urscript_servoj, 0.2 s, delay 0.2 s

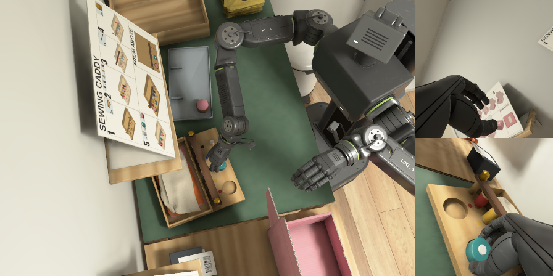R joints 97 24 -110 96 -121 53 -113, 570 -13 33, 0 0 -100, 94 34 0, 33, tips 13 15 104, 20 61 105, 5 61 105, -8 36 47, -18 35 43. L joints 147 66 -101 126 47 -68 72, 491 241 491, 84 4 -54, -54 -3 -84, 26, tips 13 -20 104, 18 -59 105, 4 -59 105, -11 -60 102, -23 -61 92. Torso joints 610. Base. Camera 776 379 1458, -14 -33 -93, -87 49 -4
servoj([1.6929, 0.4196, -1.9161, 1.6799, -2.1119, 0.9235, -1.9642]) # right
rq_move(151) # right
set_thumb([0.013, 0.015, 0.104]) # right
set_index([0.020, 0.061, 0.105]) # right
set_middle([0.005, 0.061, 0.105]) # right
set_ring([-0.008, 0.036, 0.047]) # right
set_little([-0.018, 0.035, 0.043]) # right
servoj([2.5685, 1.1533, -1.7670, 2.2017, 0.8209, -1.1860, 1.2498]) # left
rq_move(172) # left
set_thumb([0.013, -0.020, 0.104]) # left
set_index([0.018, -0.059, 0.105]) # left
set_middle([0.004, -0.059, 0.105]) # left
set_ring([-0.011, -0.060, 0.102]) # left
set_little([-0.023, -0.061, 0.092]) # left
set_torso([0.610])
set_base([0.000, 0.000, 0.0000])

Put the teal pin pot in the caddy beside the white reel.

servoj([1.6940, 0.4199, -1.9158, 1.6810, -2.1102, 0.9245, -1.9645]) # right
rq_move(106) # right
set_thumb([0.012, 0.009, 0.105]) # right
set_index([0.020, 0.068, 0.105]) # right
set_middle([0.005, 0.069, 0.105]) # right
set_ring([-0.008, 0.034, 0.049]) # right
set_little([-0.018, 0.034, 0.044]) # right
rq_move(173) # left
set_index([0.018, -0.058, 0.105]) # left
set_ring([-0.011, -0.059, 0.102]) # left
set_base([0.000, 0.000, -0.0001])
